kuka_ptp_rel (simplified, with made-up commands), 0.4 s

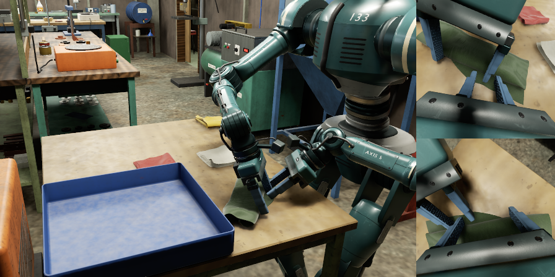R joints 57 8 -83 77 81 -78 -74, 371 76 20, -31 27 -91, 66 76 0, 100. L joints 13 37 -72 126 -14 -63 55, 327 40 17, 64 -34 -69, -47 -88 0, 40. Torso joints 434. Base. Camera 891 757 518, -43 -83 -37, -89 45 2

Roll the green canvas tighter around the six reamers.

L: PTP_REL {A1 -0.52, A2 0.60, A3 -0.01, A4 0.52, A5 -0.45, A6 0.15, A7 0.21}
